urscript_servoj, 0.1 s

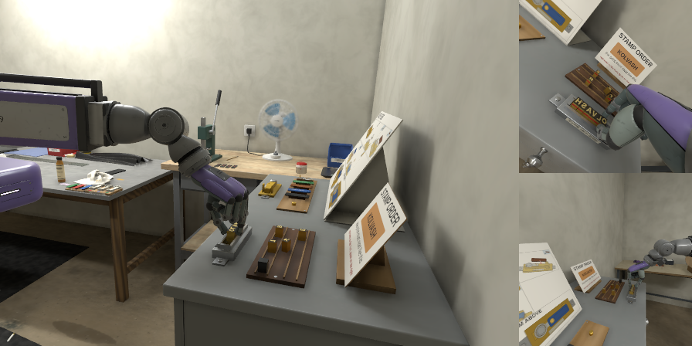R joints -21 89 10 -12 -50 20, 635 203 994, 4 1 -100, 99 10 4, 0, tips 14 36 121, 15 66 122, 7 32 70, -8 29 64, -17 31 56. Torso joints 706. Base. Camera 870 -349 1260, -30 92 -24, 95 32 4
servoj([-0.3648, 1.5453, 0.010, -0.2157, -0.8777, 0.3433])
rq_move(255)
set_thumb([0.014, 0.036, 0.121])
set_index([0.015, 0.066, 0.122])
set_middle([0.007, 0.032, 0.070])
set_ring([-0.008, 0.029, 0.064])
set_little([-0.017, 0.031, 0.056])
set_torso([0.706])
set_base([0.000, 0.000, 0.0000])

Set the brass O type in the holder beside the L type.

servoj([-0.3646, 1.5462, 0.010, -0.2154, -0.8786, 0.3427])
rq_move(249)
set_thumb([0.015, 0.032, 0.121])
set_index([0.015, 0.070, 0.122])
set_middle([0.007, 0.032, 0.071])
set_ring([-0.009, 0.029, 0.064])
set_little([-0.017, 0.031, 0.057])
